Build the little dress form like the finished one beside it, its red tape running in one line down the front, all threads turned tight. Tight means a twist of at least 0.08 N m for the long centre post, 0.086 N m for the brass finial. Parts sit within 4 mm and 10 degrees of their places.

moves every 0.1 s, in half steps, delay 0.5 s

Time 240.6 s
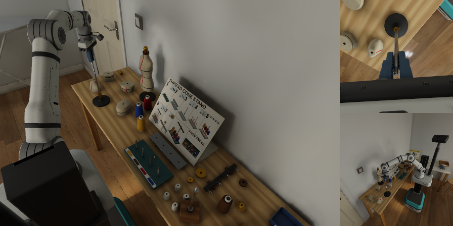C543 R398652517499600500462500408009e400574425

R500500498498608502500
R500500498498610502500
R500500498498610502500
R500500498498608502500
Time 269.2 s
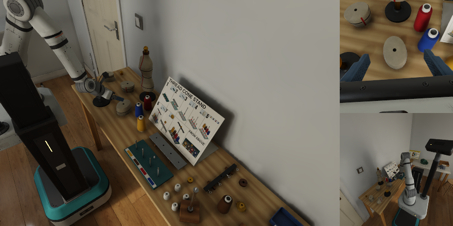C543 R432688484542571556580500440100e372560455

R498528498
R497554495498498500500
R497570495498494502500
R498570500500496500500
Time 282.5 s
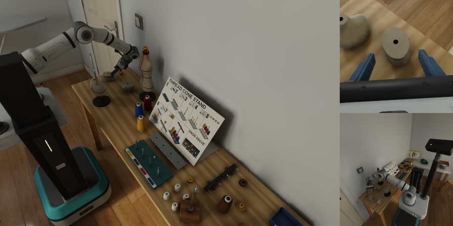C543 R407709579430571508511500599080e390613525

R463532505
R455542505
R457542504
R465534503
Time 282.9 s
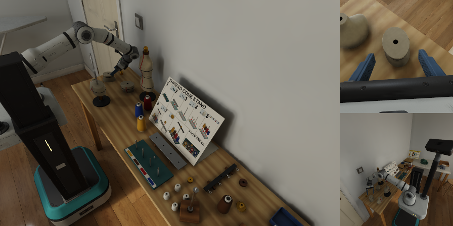C543 R407709579430571508511500599080e390613525

R475522502
R484514502
R492508501
hold
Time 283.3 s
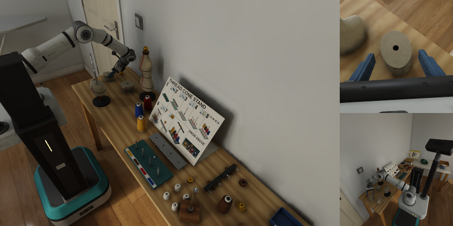C543 R399716580430571508511500599080e388614528

hold
hold
R500500500500500500472
hold
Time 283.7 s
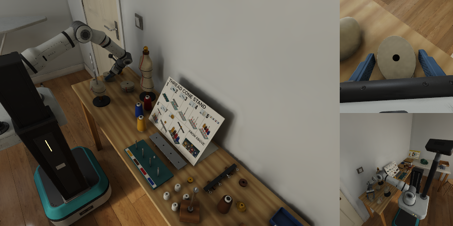C543 R394721580430571508511500599080e386614529

hold
hold
hold
hold
hold
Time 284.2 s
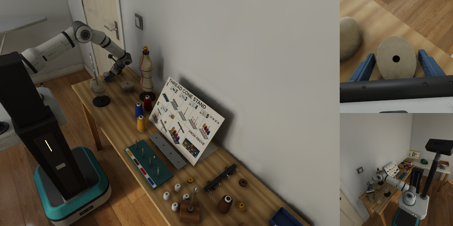C543 R394721580430571508511500599071e386614529

hold
hold
R500486500
R500468500500498500500
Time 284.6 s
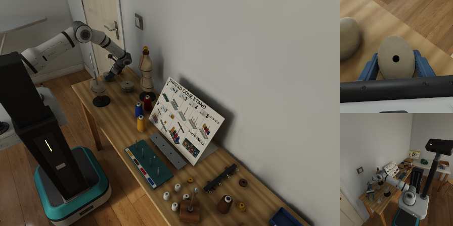C543 R394721581430571508511500599058e386614529

R498442498500492500500
R499424494500482500500
R500416486500472500500
R499420480500466500500
R500424474500462502500
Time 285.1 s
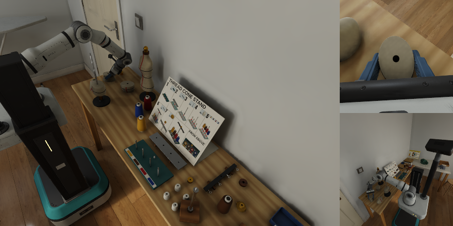C543 R394719580430571507511500599056e386612529

R500426470500462502500
R501428466500462500500
R499426464500462500500
R500424460500462500500
